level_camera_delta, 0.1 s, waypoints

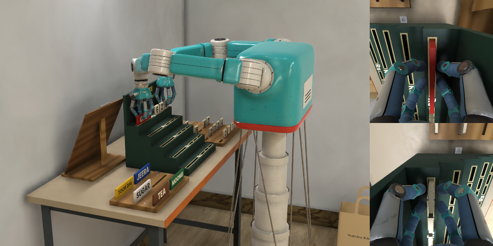R -96 617 2387, 0 100 0, 40 0 -92, 28, tips 0 -21 123, 20 0 123, 0 20 123, -20 0 122. L -188 617 2157, 0 100 0, -92 0 -39, 27, tips 0 21 123, 20 0 123, 0 -20 123, -20 0 123. Base. Camera 1618, 0 29 96, 100 1 0

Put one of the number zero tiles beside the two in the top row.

R500494500499499500506t500496500i504500500m500503500r496500501 L500495500500501499507t500503500i504500500m500497500r496500500 B501500500
